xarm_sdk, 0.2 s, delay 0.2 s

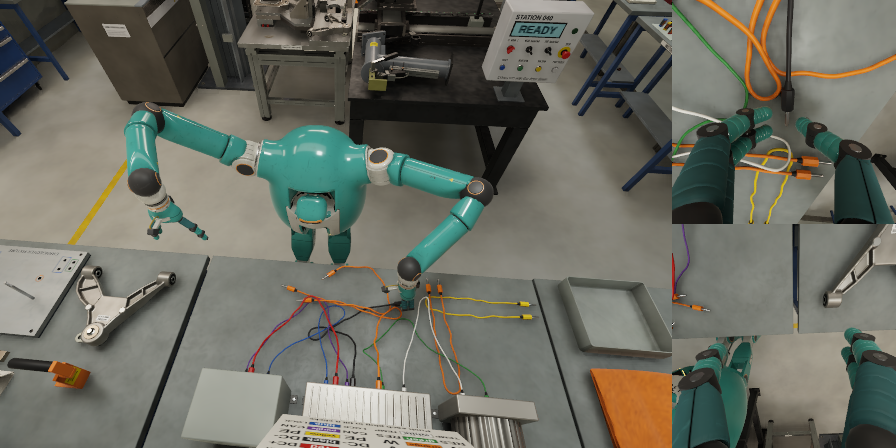R 346 -380 1145, -1 -1 -100, 0 -100 1, 126, tips 0 -75 146, 12 74 147, -12 74 147. L 383 351 875, -3 10 -99, -99 -17 1, 25, tips 0 22 146, 12 -21 146, -12 -20 146. Base. Camera 879 150 1972, -59 -5 -80, -8 100 0
right.set_servo_cartesian([345.8, -380.3, 1145.4, 179.6, 0.5, 0.1])
right.set_gripper_position(850)
right.move_thumb(0.0, -74.9, 145.6)
right.move_index(11.5, 73.7, 146.7)
right.move_middle(-11.5, 73.7, 146.7)
left.set_servo_cartesian([382.6, 351.4, 875.2, 179.4, 5.8, -80.4])
left.set_gripper_position(169)
left.move_thumb(0.0, 21.7, 145.5)
left.move_index(11.5, -20.8, 146.4)
left.move_middle(-11.5, -20.3, 146.2)
base.move(0.0, 0.0, 0.0)

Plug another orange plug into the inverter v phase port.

right.set_servo_cartesian([345.6, -380.3, 1145.3, 179.5, 0.5, 0.1])
right.move_index(11.5, 73.6, 146.8)
right.move_middle(-11.5, 73.6, 146.8)
left.set_servo_cartesian([379.4, 353.7, 866.8, 179.9, 5.7, -79.2])
left.set_gripper_position(172)
left.move_thumb(0.0, 21.9, 144.8)
left.move_index(11.5, -20.7, 146.4)
left.move_middle(-11.5, -20.3, 146.1)
